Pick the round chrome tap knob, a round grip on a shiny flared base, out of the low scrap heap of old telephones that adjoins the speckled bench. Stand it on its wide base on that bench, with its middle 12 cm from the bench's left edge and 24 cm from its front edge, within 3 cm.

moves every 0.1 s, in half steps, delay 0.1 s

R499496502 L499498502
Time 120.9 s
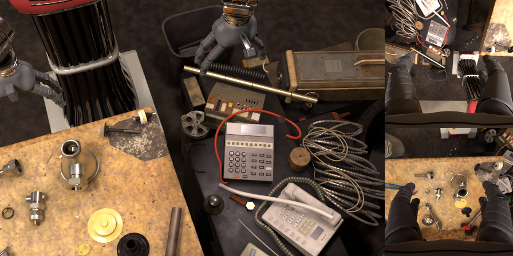C563 R416730377500600500595500532126t518426647i518574647m482574647r482426647e346686417 L529735412500600500405500469126t518574647i518426647m482426647r482574647e533688493

L498510499498500499500t500496500i500504500m500504500r500496500
L499528497t500493500i500507500m500507500r500493500
L498552495494502498500t500490500i500510500m500510500r500490500
L497574490492502499500t500490500i500510500m500510500r500490500
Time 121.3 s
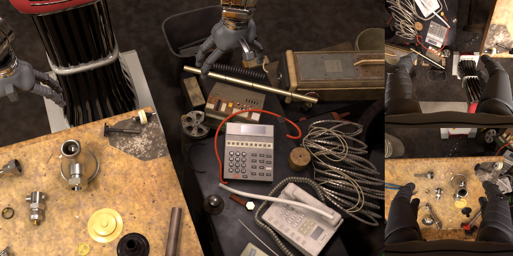C563 R416730377500600500595500532126t518426647i518574647m482574647r482426647e346686417 L529739412500600499405500469121t518569647i518432647m482432647r482568647e534689493

L496590488488502497500t500491500i500511500m500511500r500489500
L497600486486502497500t500493500i500511500m500511500r500489500e522536509
L495602485484504496500t500495500i500511500m500511500r500489500e520534510
L495604485482504497500t500495500i500511500m500511500r500489500e520540508
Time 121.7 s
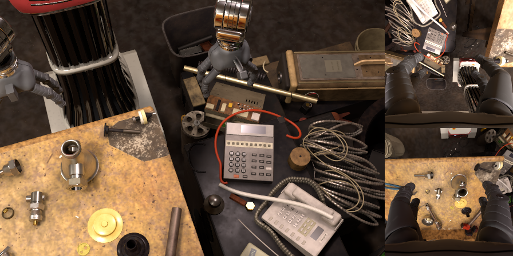C563 R416730377500600500595500532126t518426647i518574647m482574647r482426647e346686417 L528759408503600491404500470096t518557647i518445647m482445647r482555647e538696495

L495604485480504496500t500494500i500511500m500511500r500489500e520542508
L497602486480504496500t500493500i500511500m500511500r500489500e517538507
L496600488479504494500t500492500i500510500m500510500r500490500e514538503
L494604487479504494500t500491500i500505500m500505500r500495500e516556502
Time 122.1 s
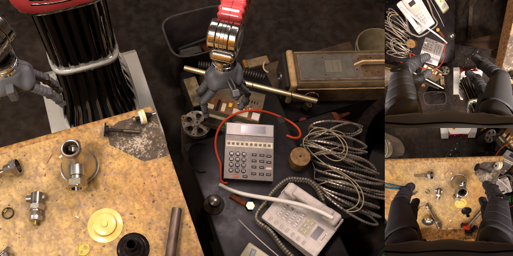C563 R416730377500600500595500532126t518426647i518574647m482574647r482426647e346685417 L528781404505597478404499473076t518550647i518458647m482458647r482542647e542704496

L495604485478504496500t500491500i500504500m500504500r500496500e517570500
L497606486478504496500t500491500e512564496
L497602486478504496500t500498500i500509499m500509499r500491499e506552491
L495604485478504496500t500490498i500520496m500520496r500480496e503562493
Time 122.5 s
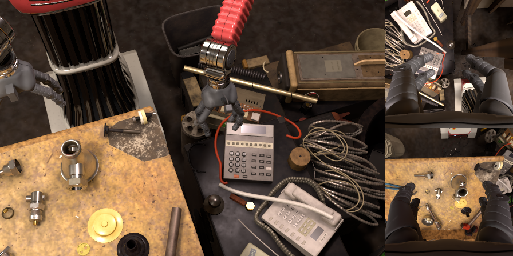C563 R416730377500600500595500532126t518426647i518574647m482574647r482426647e346685417 L527803401508593463403499476060t518539647i518463647m482463647r482537647e545716496

L495606485479504494500t500499500i500501500m500501500r500499500e502582490
L498600484479504494500t500499500i500493501m500493501r500507501e497574490
L496608488481504494500e491576484
L499600482480504496500e486576481
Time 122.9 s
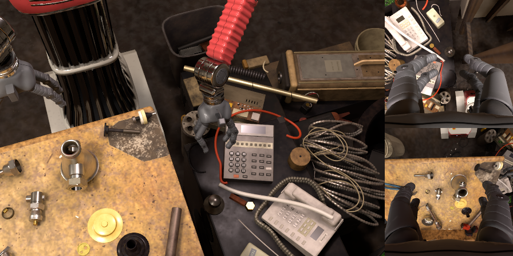C563 R416730377500600500595500532126t518426647i518574647m482574647r482426647e346686417 L526825397510586450402499480053t518536647i518467647m482467647r482533647e545731493

L497602486483502495500
L497596486484502496500
L498590488488502497500
L499572487491502496500
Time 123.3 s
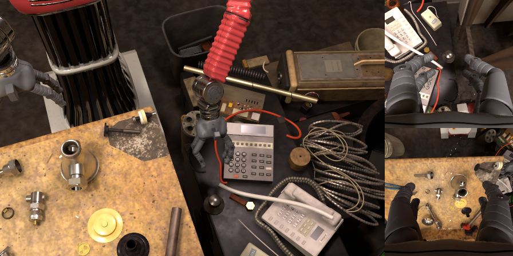C563 R416730377500600500595500532126t518426647i518574647m482574647r482426647e346686417 L525847393510580440402499482057t518537647i518463647m482463647r482537647e541747490

L499558491493500497500
L498542495494500498500
L499524497
L501508498498500499500
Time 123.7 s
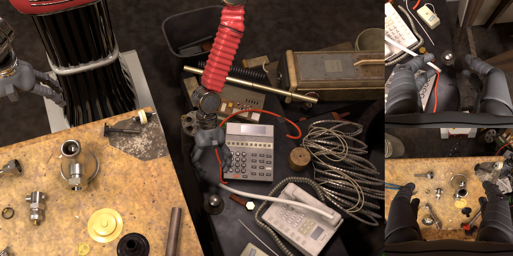C563 R416730377500600500595500532126t518426647i518574647m482574647r482426647e346686417 L525858391511577437402500482057t518537647i518463647m482463647r482537647e537759489

hold
hold
hold
hold
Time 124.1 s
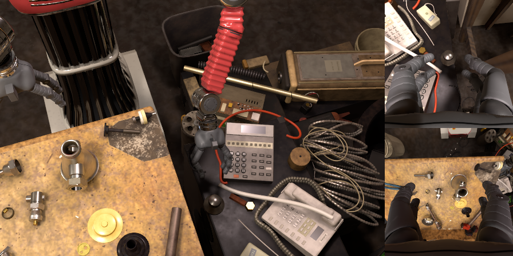C563 R416730377500600500595500532126t518426647i518574647m482574647r482426647e346686417 L525859391511577437402500482057t518537647i518463647m482463647r482537647e536761489

L499496502
L499492502
hold
hold
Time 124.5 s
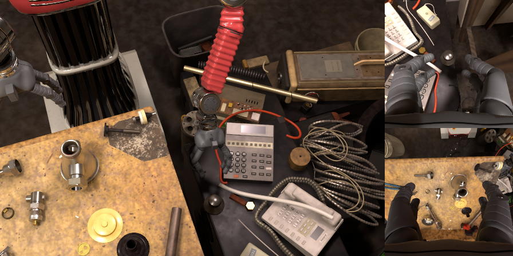C563 R416730377500600500595500532126t518426647i518574647m482574647r482426647e346686417 L525859391511577437402500482057t518537647i518463647m482463647r482537647e536761489

hold
R499500502e498510495 L499498502
R501512503e498558473 L499510502e500536517
R500530500e503612456 L497530501e500578537
